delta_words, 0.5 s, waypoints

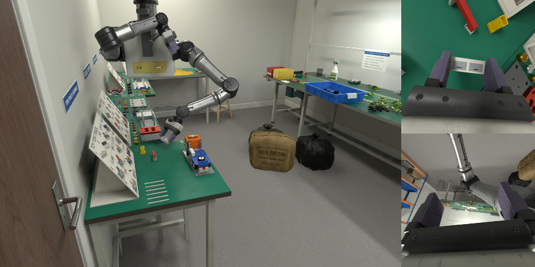R -153 142 1527, 43 89 -14, -20 25 95, 94. L -202 599 1322, -52 72 -45, -81 -25 54, 55. Base. Camera 674, 0 40 92, 100 1 0

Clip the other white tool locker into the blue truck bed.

R right 0 L right 2 up 22 away 2 tipaway 30 ccw 42 tipleft 21 close 10
